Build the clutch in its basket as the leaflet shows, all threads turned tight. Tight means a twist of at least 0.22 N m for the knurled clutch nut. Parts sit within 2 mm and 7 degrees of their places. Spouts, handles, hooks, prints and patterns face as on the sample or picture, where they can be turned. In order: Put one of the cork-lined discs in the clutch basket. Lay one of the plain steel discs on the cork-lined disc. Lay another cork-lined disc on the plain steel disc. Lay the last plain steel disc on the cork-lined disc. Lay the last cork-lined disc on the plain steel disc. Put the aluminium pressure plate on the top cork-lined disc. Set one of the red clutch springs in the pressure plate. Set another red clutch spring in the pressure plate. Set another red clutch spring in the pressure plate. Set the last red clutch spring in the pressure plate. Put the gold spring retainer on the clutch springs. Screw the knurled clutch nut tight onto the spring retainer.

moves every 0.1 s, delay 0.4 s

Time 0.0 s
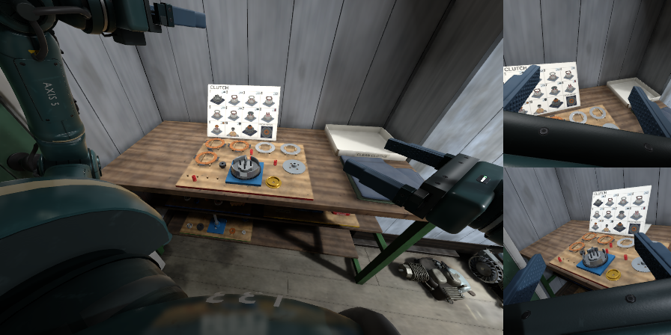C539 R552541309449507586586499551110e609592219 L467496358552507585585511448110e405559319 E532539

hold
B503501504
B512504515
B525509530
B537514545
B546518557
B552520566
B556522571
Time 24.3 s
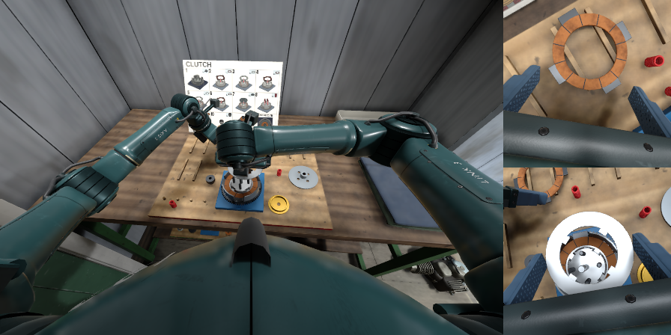C549 R498592335505583556600500491106e568551311 L471612377531591529568500427110e416575297 E500549

hold
R501510500 L501508500
R501520499501500500500 L502515501
R500526499 L502516501
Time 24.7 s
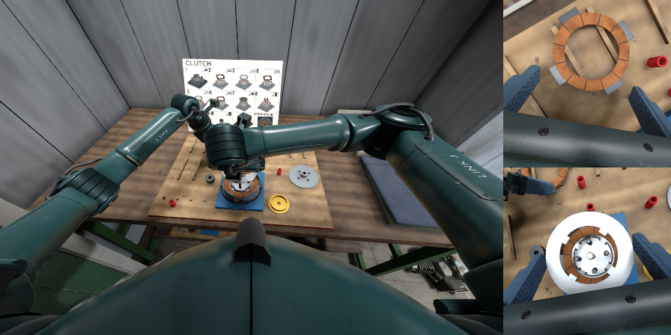C549 R494592331505583556600500491106e565548312 L471612377531591529568500427110e417575297 E500549

R499525500 L501513500
R500521500 L500511500
R500516500 L500509500
R500512500
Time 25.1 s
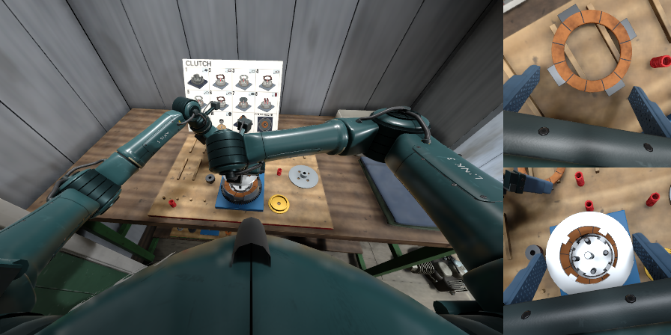C549 R494594331505583556600500491106e565550311 L471614377531591529569500427110e417576297 E500549

R500510500
R500506499 L500501500
R500502500
hold
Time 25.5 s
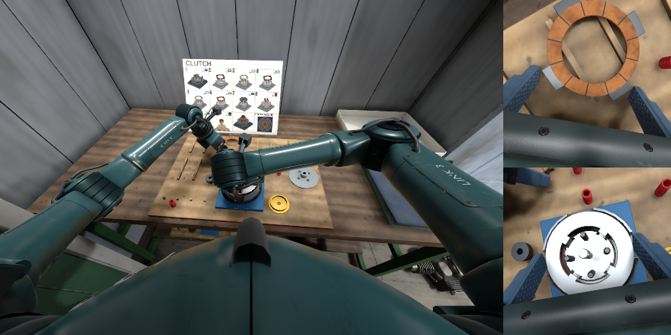C549 R494605331505582556600500491106e565555311 L471620377531591529568500427110e418578296 E500549

hold
R500500500500501500510 L500500500500500500488
hold
R500500500
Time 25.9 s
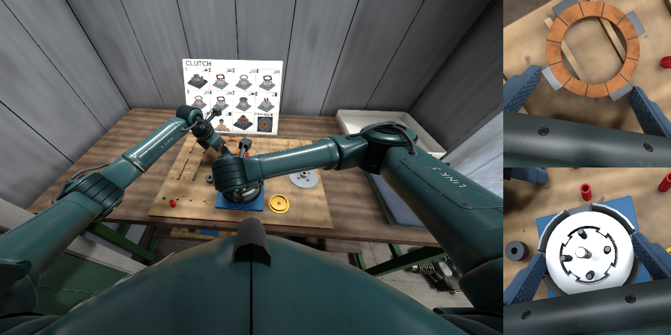C549 R494608331505582557600500491106e565556310 L471620377531591529568500427110e418578296 E500549

hold
hold
hold
R500493500
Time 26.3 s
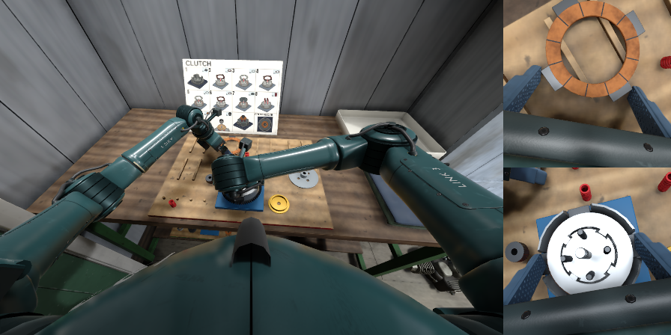C549 R494608331505582556600500491110e565557310 L472620377531591529568500427107e418578296 E500549

R500482500
R504468502500497500500
R511458504500492500500
R523462507500488500500 L500492499
R537477510501486500500 L501479497
R547493513501485500500e566490480 L503468489
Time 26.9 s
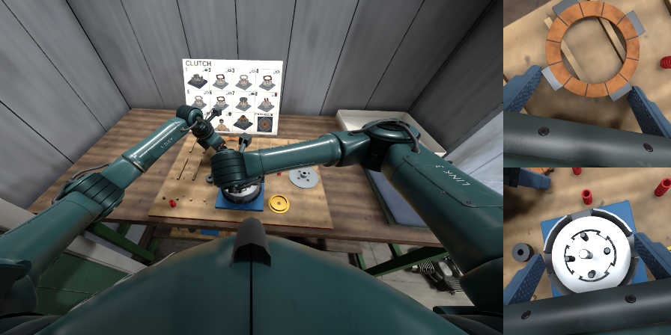C549 R494603331505582556600500491110e565555311 L472620377531591529568500427107e418578296 E500549

R550506514500484500500e567494472 L507465474
R550513513500484500500 L510468461500501500500
R550515513500485500500 L511474453
R549516513500485501500 L512475451499501499500
